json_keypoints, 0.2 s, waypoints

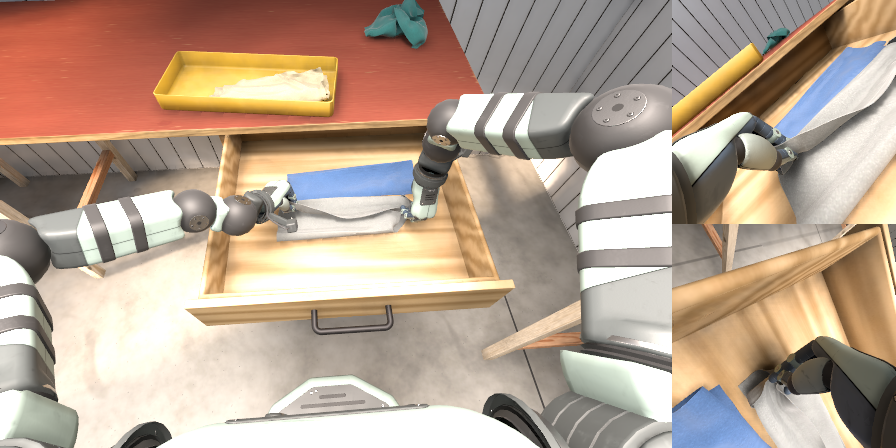R 535 -211 760, 48 17 -86, -87 -6 -49, 0, tips 11 45 101, 17 34 102, 3 45 106, -11 38 102. L 556 63 757, 13 -30 -95, -96 19 -19, 0, tips 13 -37 104, 18 -42 105, 3 -39 106, -11 -38 102. Base. Head -4 58. Camera 124 -5 1370, 53 -4 -85, -7 -100 0
{"right": {"points": [477.5, -232.0, 863.1, 543.5, -210.7, 764.7, 526.2, -211.8, 754.9], "thumb": [11.3, 44.7, 100.7], "index": [17.2, 34.1, 102.1], "middle": [2.5, 45.1, 106.3], "ring": [-10.7, 38.0, 102.2]}, "left": {"points": [541.0, 98.7, 870.4, 546.7, 64.8, 755.0, 565.9, 61.0, 758.8], "thumb": [12.6, -37.0, 104.2], "index": [18.4, -42.0, 105.5], "middle": [3.5, -39.2, 105.8], "ring": [-11.0, -38.5, 102.2]}, "base": [0.0, 0.0, 0.000], "head": [-0.071, 1.011]}

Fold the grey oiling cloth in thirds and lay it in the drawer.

{"right": {"points": [466.4, -232.2, 859.3, 532.8, -210.8, 761.1, 515.5, -211.9, 751.2], "thumb": [18.1, 71.9, 79.9], "index": [14.6, 17.0, 90.7], "middle": [4.0, 30.6, 98.7], "ring": [-10.6, 38.7, 102.2]}, "left": {"points": [531.9, 97.5, 867.7, 538.5, 64.6, 752.0, 557.8, 60.8, 756.0], "thumb": [19.1, -75.0, 77.2], "index": [14.3, -17.4, 91.6], "middle": [4.7, -25.6, 97.1], "ring": [-10.9, -38.7, 102.2]}}
